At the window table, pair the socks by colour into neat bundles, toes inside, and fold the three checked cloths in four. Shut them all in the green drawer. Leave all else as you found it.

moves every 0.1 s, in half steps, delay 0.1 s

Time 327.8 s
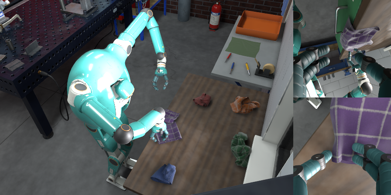C544 R507820485500600500595500533034t500474645i512525647m488525647e465734430 L513801582493562422588467466043t500531646i512471647m488471647e493703662

R500502500
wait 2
Rt500503499i500498499m500498499
Rt500509497i500493498m500493498
Rt500514496i500489497m500489497
Rt500513496i500489497m500489497
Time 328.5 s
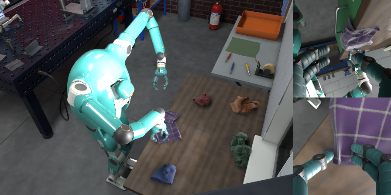C544 R507821485500600500595500533025t500479644i512521645m488521645e464734430 L513801582493562422588467466043t500531646i512471647m488471647e493703662

Rt500514495i500488497m500488497
Rt500508498m500493499
Ri500495500
Rt500499502i500499501m500499501
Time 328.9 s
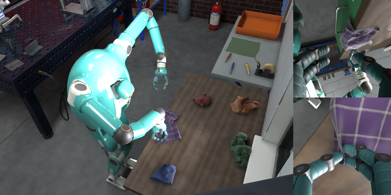C544 R507821485500600500595500533000t500493640i512509642m488509643e465734430 L513801582493562422588467466043t500531646i512471647m488471647e493703662

Rt500498502
Rt500497503i500502502m500501502
Rt500501501i500499501m500499501
hold
Rt500507497i500493498m500493498
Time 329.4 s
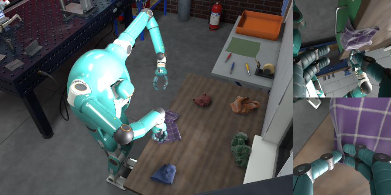C544 R507821485500600500595500533001t500491642i512509645m488509645e465734430 L513801582493562422588467466043t500531646i512471647m488471647e493703662

Rt500506498
R500502500t500511495i500490496m500490496
Rm500492497
Rt500514493i500488495m500489495
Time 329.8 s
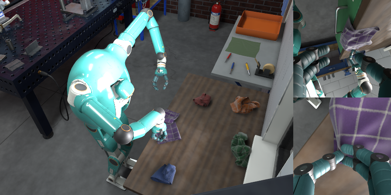C544 R507821485500600500595500533000t500495642i512506644m488506644e465734430 L513801582493562422588467466043t500531646i512471647m488471647e493703662

Rt500515492i500487494m500488494
Rt500515492
Rt500515492i500487494m500488495
hold
hold
Rt500516491i500486494m500487494
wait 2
R502494499 L501498497
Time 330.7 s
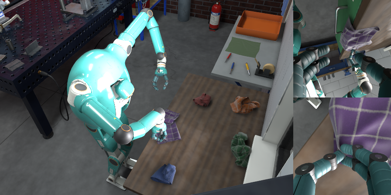C544 R507821485500600500595500533000t500495642i512505645m488505644e465734430 L513801582493562422588467466043t500531646i512471647m488471647e493703662

R504486498 L503498496499500503500
R504476498i500486493 L504496494501500506500
R504472498 L503494492502500508500
R505470497e504474498 L502492490502502508500
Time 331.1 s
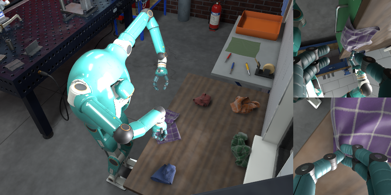C544 R507817485500600500595500533000t500495642i512505645m488505644e465733430 L513800581491562422589470466043t500531646i512471647m488471647e493704662

R505468497 L504492489502502508500t500504500i500496500m500496500
R509462496500502500500 L508492485502502508500t500509500i500491500m500491500
R513458494500506500500 L511492481501502506500t500508500
R517448494500508500500 L515492477502500508500
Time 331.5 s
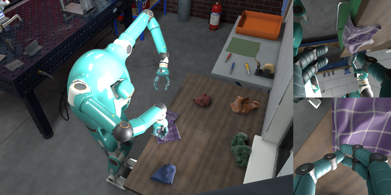C544 R509810484500600500595500532000t500495642i512505645m488505644e465727429 L514799578486562423590476464053t500536646i512466647m488466647e494705662

R521444492500510500500 L520492472504500507500
R522442491500510500500 L522492472504502507500
R521442492501510502500 L520492472504502507500
R521442492501512502500 L519492471504502507500
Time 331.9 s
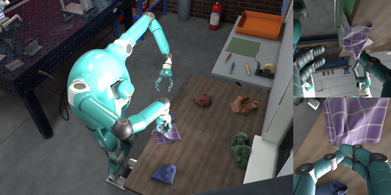C544 R514797482500600500597500525000t500495642i512505645m488505644e465721428 L519797572482563424591481463060t500539645i512462647m488462647e496710662

R521442492498512501500m500487494 L519492471504502507500
R522442491500510500500 L522492472505502506500
R522442491500510500500 L522492472505500506500
R521440492500512500500e504464507 L521492470504500507500
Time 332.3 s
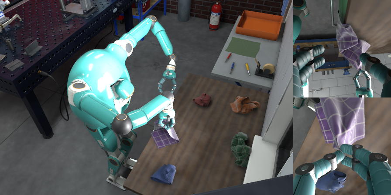C544 R518785480500600500599500516000t500495642i512505645m488504644e465715429 L523795566478564426591487462060t500539645i512462647m488462647e500715660

R521442492500512500500e503462510 L521492470504502507500t500504500i500496500m500496500
R517442494500512500500 L522492467503502505500t500505500i500495500m500495500
R513440498500512500500 L524490466503502505500
R507440501500514500500 L525490465
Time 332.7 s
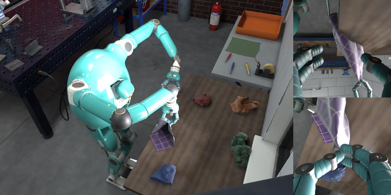C544 R523771479500600500600500507000t500495642i512505645m488504644e466707431 L528794559474564428592493460067t500542646i512459647m488459647e505721656

R505436502500514500500 L526490463503500501500
R505436502500514500500 L526492463503500501500
R504438503498516501500 L526490463503502501500
R504440503498516501500 L526490463503502501500
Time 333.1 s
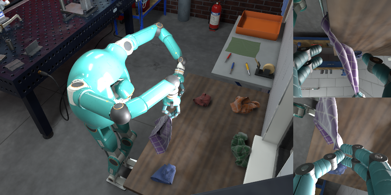C544 R524758479500600500600500496000t500495642i512505645m488504644e466701432 L534792551472565429591495460069t500544645i512457647m488457647e512726651

R505436502500514500500 L528490462504500503500
R505438502500514500500 L528490462504500503500
R504438503500514500500e498464514 L526490463503502501500
R504436503500516500500e496462515 L526490463503502501500
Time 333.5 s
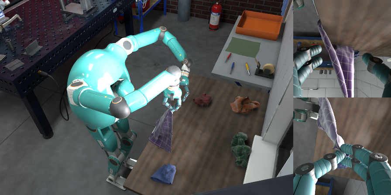C544 R525744480500600500599500485000t500495642i512505645m488504644e466694435 L540789543470566431591498459069t500544645i512457647m488457647e518729644

R504438500500516500500e498468514 L526490463
R503450501500512500500e500476513 L521492470501500502500
R503466501500508500500e499482512 L514494478501500502500
R503482501 L508496489
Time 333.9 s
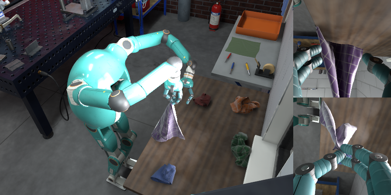C544 R526732480500600500597500475000t500495642i512505645m488504644e465688438 L545788536469566432591500458069t500544645i512457647m488457647e523732636

hold
R500502500
hold
hold
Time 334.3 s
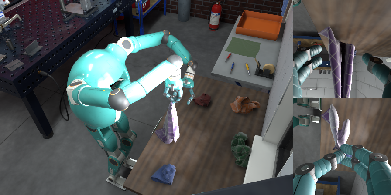C544 R526731480500600500597500474000t500495642i512505645m488504644e465686439 L546788535469567432591500458069t500544645i512457647m488457647e524732635

hold
hold
hold
hold
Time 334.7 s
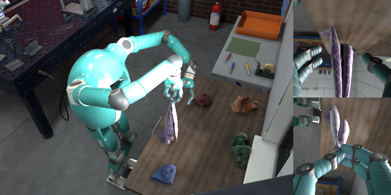C544 R526731480500600500597500474000t500495642i512505645m488504644e465686439 L546787535469567432591499458069t500544645i512457647m488457647e524732635

hold
hold
hold
hold
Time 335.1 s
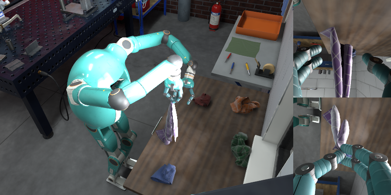C544 R526731480500600500597500474000t500495642i512505645m488504644e465686439 L546787535469567432591499458069t500544645i512457647m488457647e524732635

hold
hold
hold
hold
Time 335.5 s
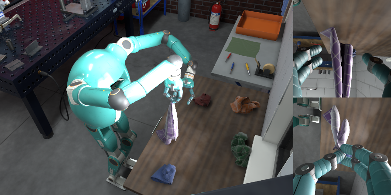C544 R526731480500600500597500474000t500495642i512505645m488504644e465686439 L546788535469567432591499458069t500544645i512457647m488457647e524732635

hold
hold
hold
hold
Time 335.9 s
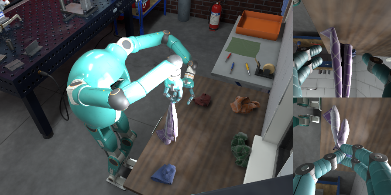C544 R526731480500600500597500474000t500495642i512505645m488504644e465686439 L546788535469567432591499458069t500544645i512457647m488457647e524732635

hold
hold
hold
hold
hold
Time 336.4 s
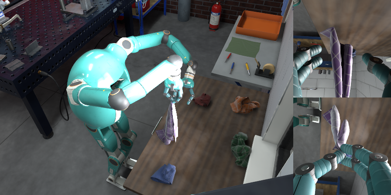C544 R526731480500600500597500474000t500495642i512505645m488504644e465686439 L546787535469567432591499458069t500544645i512457647m488457647e524732635

hold
hold
hold
hold
hold
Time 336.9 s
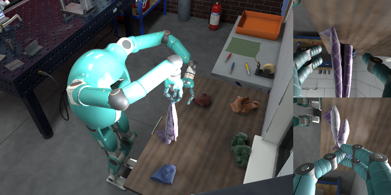C544 R526731480500600500597500474000t500495642i512505645m488504644e465686439 L546788535469567432591499458069t500544645i512457647m488457647e524732635

hold
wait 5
R500496500499494498500 L499496498t500498500i500501500m500501500
R500490500497486499500 L497494499500498500500t500497500i500502500m500502500
R500484500496478497500 L497490499500496500500t500489499i500508499m500508499
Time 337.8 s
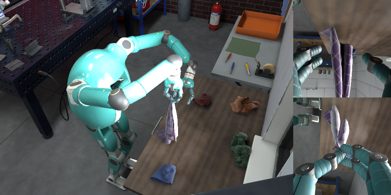C544 R526730480500600499597500478000t500495642i512505645m488504644e465686439 L546787535469567432591499458068t500543645i512458647m488457647e524732635

R500482500495472498500 L496488497498496501500t500498500i500501500m500501500
R498482501495468498500 L494484496498496501500t500489499i500509499m500509499
R499482503495468498500 L495486498498496501500t500502500i500501500m500500501
R498480501494468496500 L496486497498496501500i500501500m500501500
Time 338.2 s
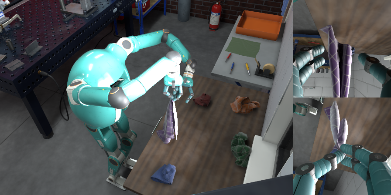C544 R526726480502600496600498499000t500495642i512505645m488504644e465685440 L545784534471566431592499461054t500535645i512464646m488464646e523730636

R500480500494468496500t500517491 L495486498498496501500i500497500m500498500
R500480500495468498500 L495484498498494501500i500498500e498484505
R500480500495468498500 L496484495498494501500m500499500
R500482500496468497500i500486493m500487493 L496486497498496501500
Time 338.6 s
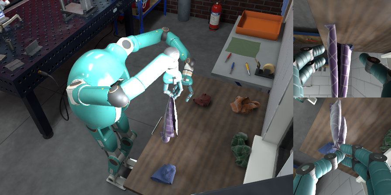C544 R526722480506600493597496523000t500496643i512505645m488504644e465683441 L544781534473565429594499465059t500538645i512462646m488463647e523728638

R498482501496468497500t500517490m500486493 L496486497498496501500
R498480501494468496500e492486502 L494486496498496501500
R498480501494468496500i500486493e488476503 L496484497498496501500
R498480501495468498500e487474504 L496484497498496501500
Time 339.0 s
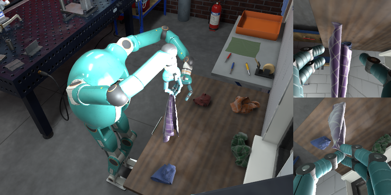C544 R526718480511599491588495547000t500496643i512504645m488504645e464681441 L543778533475564427595499468059t500538645i512462646m488462647e522726639

R500482500495470498500e490482503 L495486498498496501500
R500480500494470496500i500486493 L496486497498496501500
R500482500495468498500 L496486497498494501500
R500480500495468498500 L494486496
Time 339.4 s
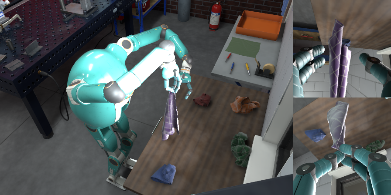C544 R526714480514598490575495566000t500496643i512504645m488504645e461677441 L542774532477563425596500471059t500538645i512462646m488462647e521724640

R500480500496468497500 L495486498498496501500
R498486501496474497500 L496490497498496501500
R499490498496482497500 L497492499
R500494500
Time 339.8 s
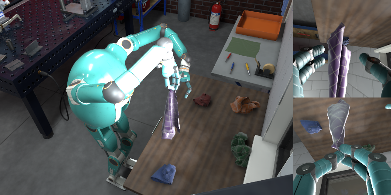C544 R526710480518598491559496581000t500496643i512504645m488504645e461677441 L542772531480562424597500474059t500538645i512462646m488462647e520722641

R500498500500498500500 L500498500
hold
hold
hold
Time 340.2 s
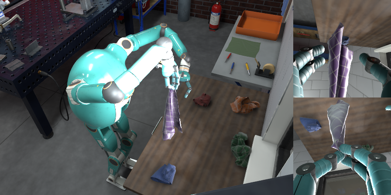C544 R526710480519598491557496582000t500496643i512504645m488504645e460677441 L541771531480562424597500474059t500538645i512462646m488462647e520722641

hold
hold
hold
hold
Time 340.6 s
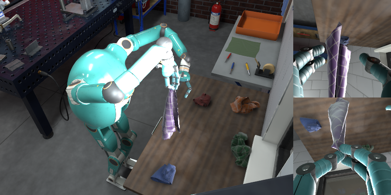C544 R526710480519598491557496582000t500496643i512504645m488504645e460677441 L541771531480562424597500474059t500538645i512462646m488462647e520722641

hold
hold
hold
hold
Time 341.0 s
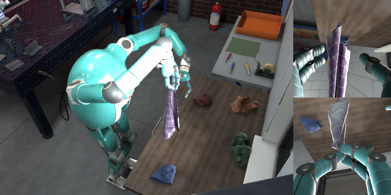C544 R526710480519598491557496582000t500496643i512504645m488504645e460677441 L541771531480562424597500474059t500538645i512462646m488462647e520722641

hold
hold
hold
hold
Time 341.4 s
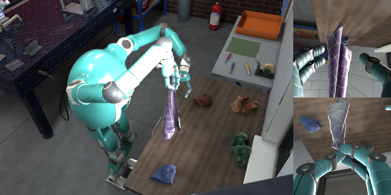C544 R526710480519598491557496582000t500496643i512504645m488504645e460677441 L541771531480562424597500474059t500538645i512462646m488462647e520722641

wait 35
L505500488498504501500t500495500i500505500m500505500
L510502475498508501500
L515502462496512502500i500505500m500505500
L519500453496516502500t500496500i500505500m500505500
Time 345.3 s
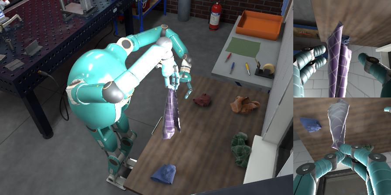C544 R526710480519598491557496582000t500496643i512504645m488504645e460677441 L542771529477561424596500471053t500535645i512465647m488465647e522724639

L521500447496520502500t500494499i500505499m500505499
L521500447496520502500t500498500i500502500m500503500
L519502448496518502500t500493499i500505499m500506499
L521502447495518503500t500501501i500500501m500500501
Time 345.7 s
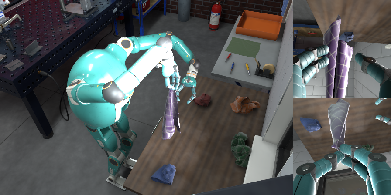C544 R526710480519598491557496582000t500496643i512504645m488504645e460677441 L547772518466558426591500458043t500530645i512470646m488470646e529730625

L521502447495518503500
L521502447496518500500
L521500447496518500500i500499500m500499500
L519502448496518502500
